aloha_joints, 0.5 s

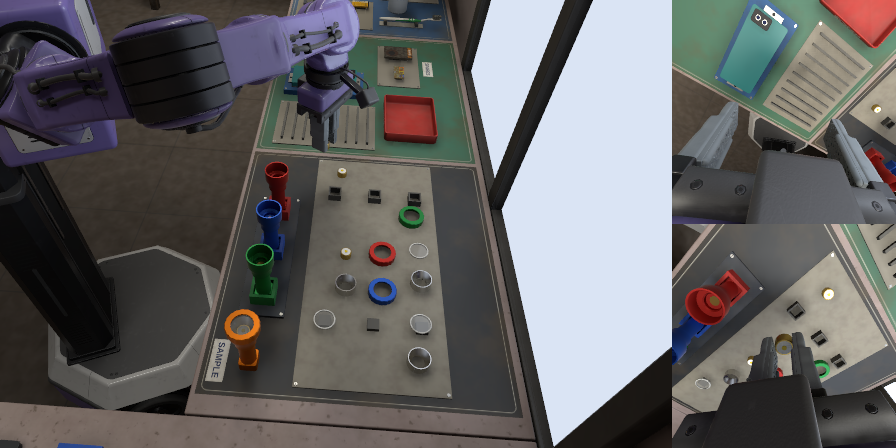R joints 134 48 44 113 88 83 78, 467 -225 155, 1 0 -100, 80 60 1, 19. L joints 137 -3 25 70 8 -83 50, 581 82 230, 0 0 -100, 0 -100 0, 94. Torso joints 682. Base. Camera 224 -873 722, 26 60 -75, 94 -35 4
[2.386, -0.049, 0.444, 1.216, 0.134, -1.449, 0.879, 1.00, 2.337, 0.840, 0.760, 1.967, 1.543, 1.451, 1.362, 0.20, 0.682, 0.000, 0.000, 0.000]

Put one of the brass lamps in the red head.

[2.384, -0.049, 0.444, 1.214, 0.133, -1.448, 0.879, 1.00, 2.522, 1.064, 0.642, 2.318, 1.413, 1.508, 1.490, 0.15, 0.682, 0.000, 0.000, -0.001]
